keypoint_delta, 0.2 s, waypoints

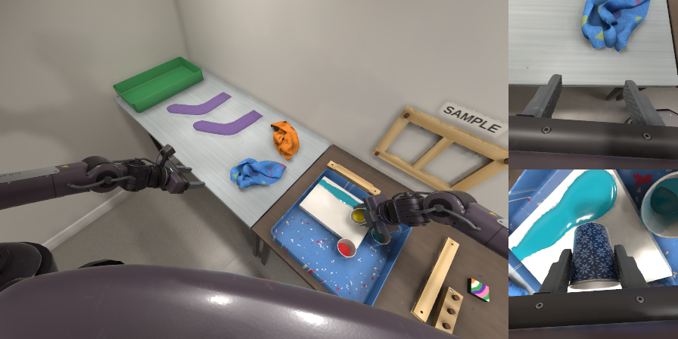R 370 668 271, -12 94 32, 25 34 -91, 48. L -209 594 380, 49 75 45, 68 0 -74, 72. Base. Camera 765, 0 82 57, 100 0 0

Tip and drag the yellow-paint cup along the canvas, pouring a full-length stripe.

R532498509478511471519499497 L500500500 B500500500
